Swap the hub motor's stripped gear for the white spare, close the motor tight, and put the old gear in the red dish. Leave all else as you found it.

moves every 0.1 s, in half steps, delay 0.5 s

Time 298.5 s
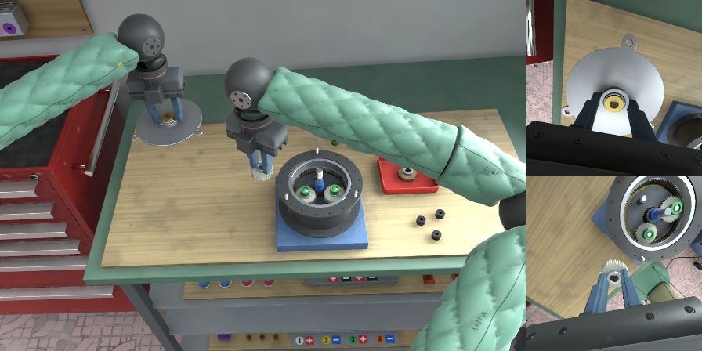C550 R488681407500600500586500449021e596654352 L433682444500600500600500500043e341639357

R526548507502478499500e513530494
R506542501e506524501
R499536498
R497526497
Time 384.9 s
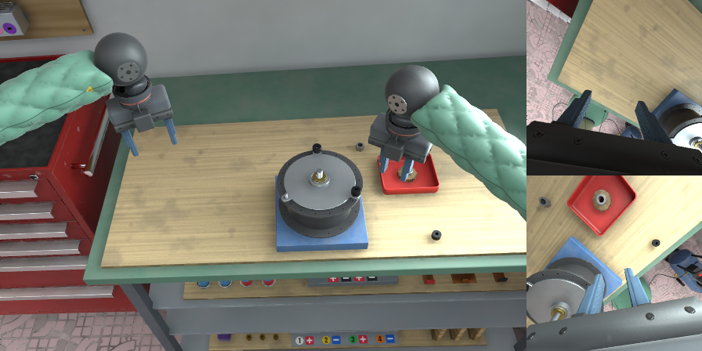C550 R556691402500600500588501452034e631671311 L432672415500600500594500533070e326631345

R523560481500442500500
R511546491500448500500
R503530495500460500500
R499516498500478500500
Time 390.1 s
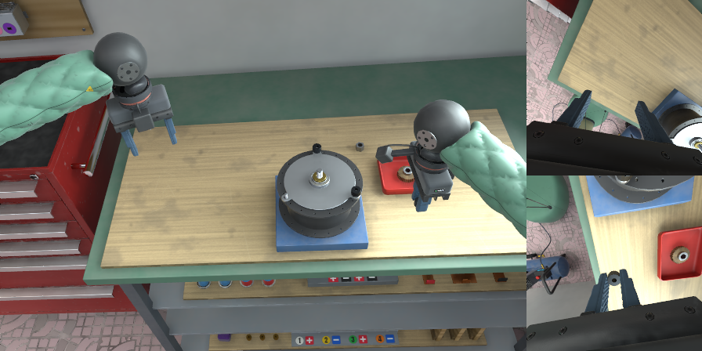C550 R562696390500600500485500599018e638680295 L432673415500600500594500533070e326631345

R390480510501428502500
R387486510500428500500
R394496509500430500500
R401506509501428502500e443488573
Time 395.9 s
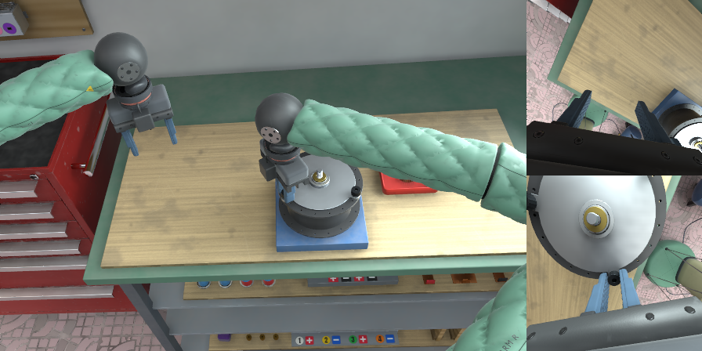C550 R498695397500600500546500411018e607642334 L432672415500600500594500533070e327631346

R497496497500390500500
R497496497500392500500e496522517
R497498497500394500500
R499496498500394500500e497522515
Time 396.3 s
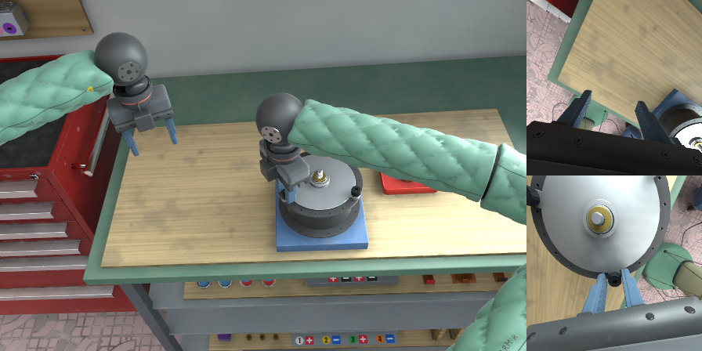C550 R498696398500600500559500419024e607644335 L432673415500600500594500533070e327631346

R499498498500392500500
R497496497500392500500e497522515
R497498497500392500500
R497496497502392499500e496518514
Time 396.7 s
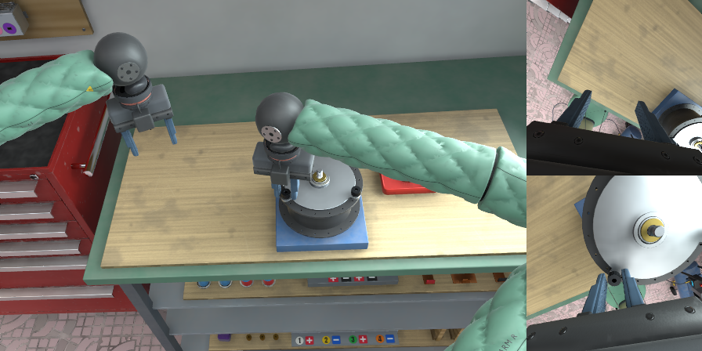C550 R498695398500600500598500478024e608648337 L432672415500600500594500533070e326631345

R499498498500394500500
R499496498500390500500e497520513
R499498498500392500500
R497496497500394500500e493516514
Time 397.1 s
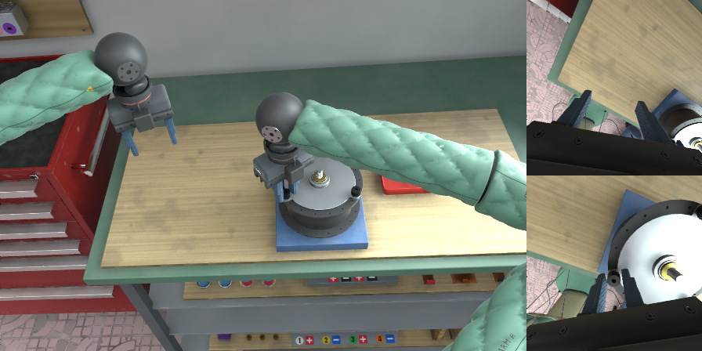C550 R498696398500600499577500564024e608653338 L432672415500600500594500533070e326631345

R497496497500392500500
R497496497500392500500e497522513
R499498498500394500500
R499498498500390500500e496516511
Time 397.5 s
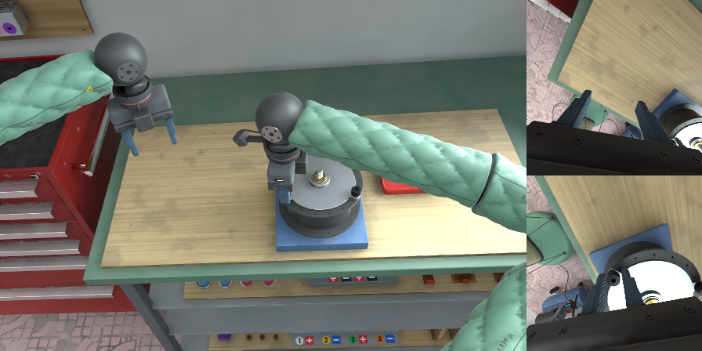C550 R498696398500600500505500600024e608657340 L432673415500600500594500533070e326631345

R497498497500392500500
R497496497501392502500
R497496497501390502500e496520511
R500496497500392500500
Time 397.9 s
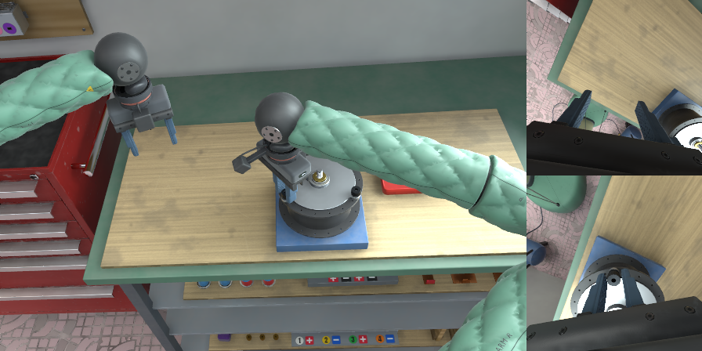C550 R498696398500600500438500579024e608660341 L432673415500600500594500533070e326631345

R497498497500406500476
R497498497500486500500e495504507
R499496498500566500500
R499496498502600499500e496488501
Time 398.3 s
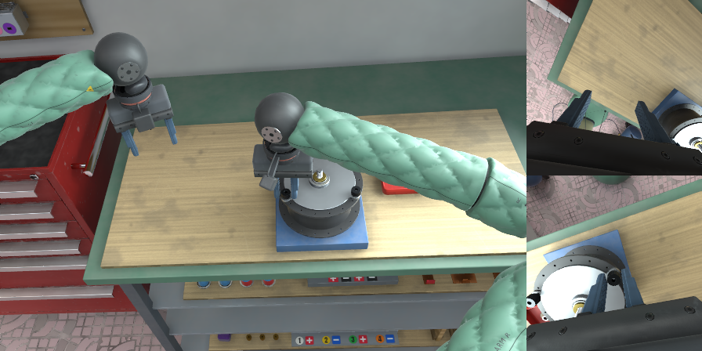C550 R498696398500600500400500509024e608664343 L432672415500600500594500533070e326631345

R499494498502608499500
R499494498500608500500e497488500
R499496498500606500500
R499494498500610500500e494482499
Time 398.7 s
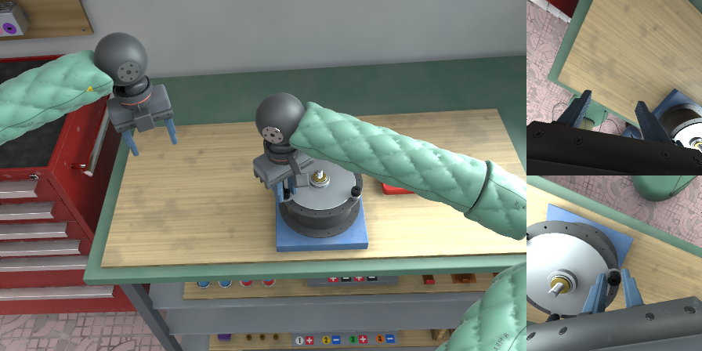C550 R498696398500600500414500448019e608666343 L432673415500600500594500533070e326631345

R499494498500610500500
R499494498500606500500
R499494498500606500500e496488501
R499494498500606500500
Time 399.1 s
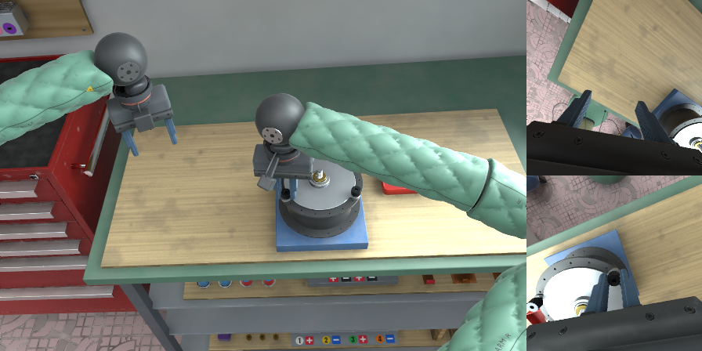C550 R498696398500600500403500524019e609663342 L432673415500600500594500533070e326631345

R499496498500606500500e493482501
R497494500500608500500
R497494500500608500500e493484501
R497494500500608500500
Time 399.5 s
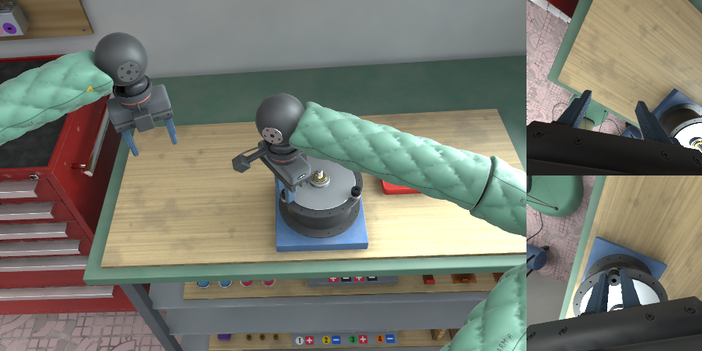C550 R498696398500600500452500588019e609660341 L432673415500600500594500533070e326631345

R497494500500610500500e493482501
R497494500500606500500
R497494500500608500500e493482501
R497494500500610500500
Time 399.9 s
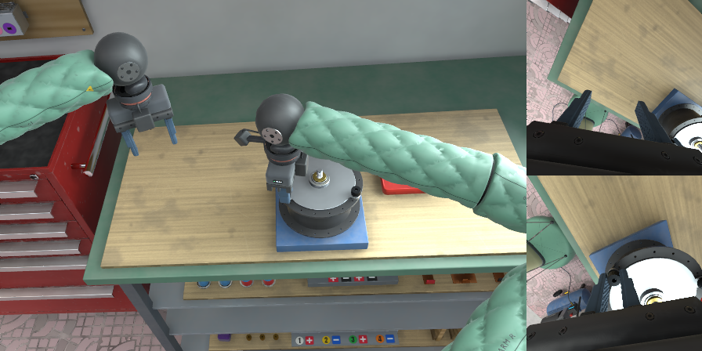C550 R498696397500600500521500598019e609655339 L432672415500600500594500533070e326631345

R497494500500608500500e492480499
R497494500500606500500
R500494500500608500500e492482499
R500494500502608499500
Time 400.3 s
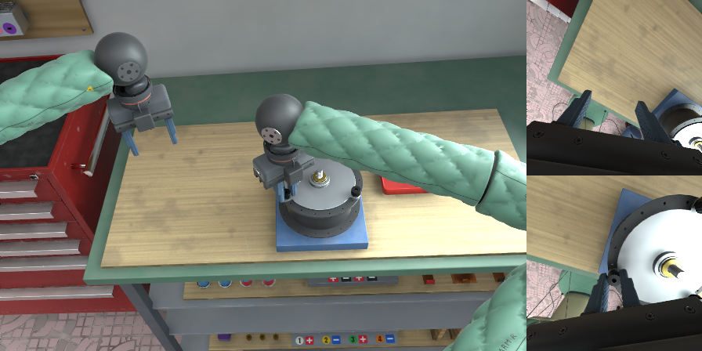C550 R498696397500600500590500543019e608652338 L432672415500600500594500533070e326631345

R500494500502608499500e489478499
R500494500502606499500
R499494498500600500500e487476500
R499494498500564500500
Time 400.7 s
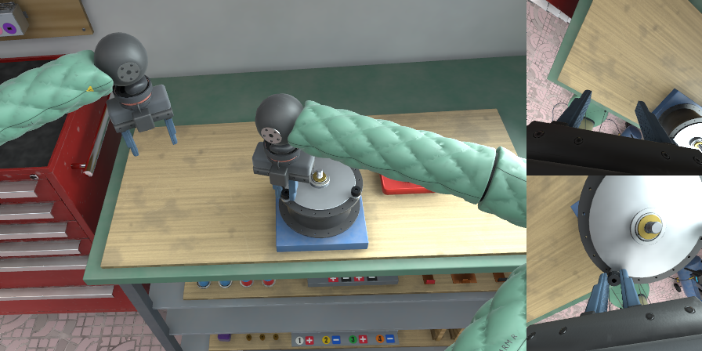C550 R498696397500600500596500472019e608647336 L432673415500600500594500533070e326631345

hold
hold
hold
R499494498500454500510
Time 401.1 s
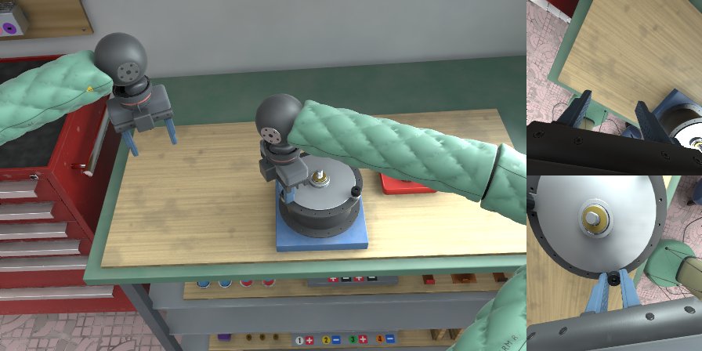C550 R498696397500600500536500407019e607643334 L432673415500600500594500533070e327631345

R499494498502410499506
R499494498502394499500e497522518
R499498498499392498500
R499498498499392498500e496520517
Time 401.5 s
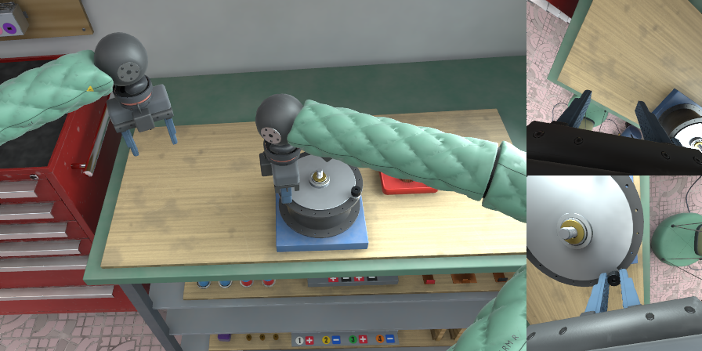C550 R498696397499600500509500400019e607640333 L432673415500600500594500533070e327631345

R497498497500390500500
R497496497500392500500
R497496497500394500500e497522515
R497496497500392500500
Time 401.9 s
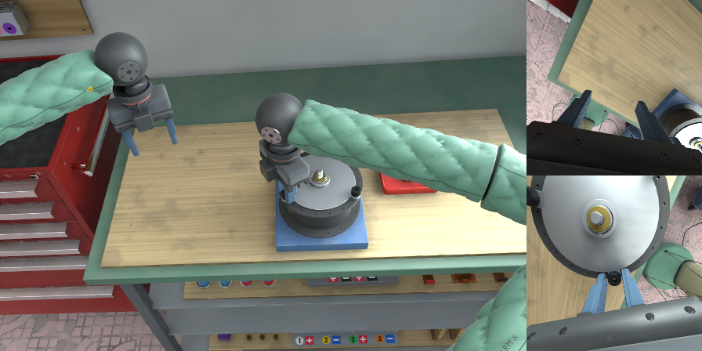C550 R498696398500600500559500419025e607644335 L432672415500600500594500533070e327631345

R497498497500394500500e499522514
R499498498500392500500
R499496498500390500500e496520514
R499498498500392500500
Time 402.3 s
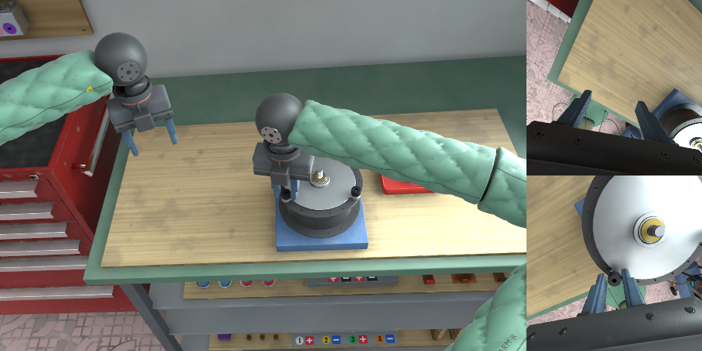C550 R498696398500600500599500488025e608649337 L432673415500600500594500533070e326631345

R497496497500392500500e496520514
R497496497502394499500
R497496497502394499500e496518514
R500498497500392500500
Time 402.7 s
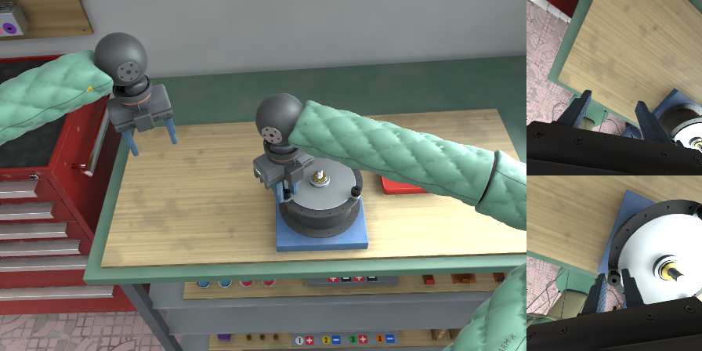C550 R498696398500600500577500564025e608653338 L432672415500600500594500533070e326631345

R499496498500390500500e496522514
R499498498500390500500e495518512
R497496497500392500500
R497498497500394500500e493518514
